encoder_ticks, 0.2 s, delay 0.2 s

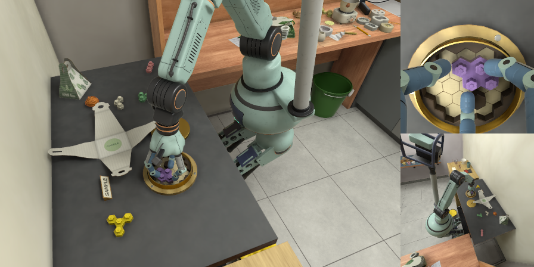R joints -39 24 103 -7 35 102, 389 339 37, 10 14 -98, 52 -85 -7, 42, tips 0 -29 146, 25 15 146, -25 15 146. Torso joints 162. Base. Camera 445 844 706, -20 -67 -71, -96 29 0
1607,2317,3220,1967,2447,3207,42,0,-29,146,25,15,146,-25,15,146,162,0,0,2048

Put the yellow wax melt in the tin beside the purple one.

1620,2303,3247,2018,2376,3155,43,0,-29,146,25,15,146,-26,15,146,162,0,0,2048
